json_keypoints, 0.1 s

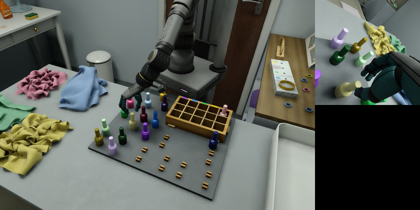R 521 105 888, 0 0 -100, 82 -57 0, 23, tips 12 22 105, 20 57 105, 6 57 105. Base. Camera 948 589 1439, -59 -50 -64, -65 76 1
{"arm": {"points": [520.9, 105.5, 1007.7, 503.5, 117.5, 887.6, 539.0, 93.0, 887.8], "thumb": [12.4, 21.6, 104.6], "index": [20.0, 57.2, 105.3], "middle": [5.6, 57.3, 105.3]}, "base": [0.0, 0.0, 0.000]}

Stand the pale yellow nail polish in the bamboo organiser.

{"arm": {"points": [521.4, 105.5, 1000.4, 505.6, 116.3, 880.3, 537.8, 94.1, 880.5], "thumb": [12.4, 25.6, 104.6], "index": [20.0, 54.2, 105.4], "middle": [5.6, 54.3, 105.3]}}
